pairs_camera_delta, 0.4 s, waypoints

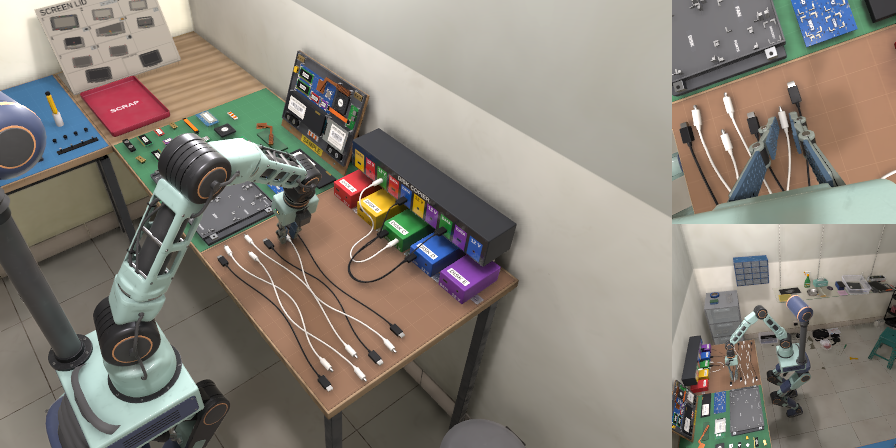R -125 26 1509, -18 49 86, 83 -39 40, 22. Base. Camera 1082, -1 -72 -69

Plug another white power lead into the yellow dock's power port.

position x=+0 y=+1 z=+1 rotation rx=+0.0 ry=-0.1 rz=+0.0 grip=-22 | base forward=+0 left=+0 turn_left=+0.0
